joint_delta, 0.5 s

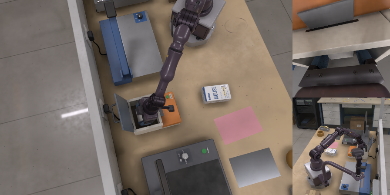R joints -8 64 -1 66 -23 41 69, 568 27 882, 24 -23 -94, 71 70 0, 76. Camera 747 158 1879, -25 -15 -96, -50 86 -1

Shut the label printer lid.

R483389481523493565487500
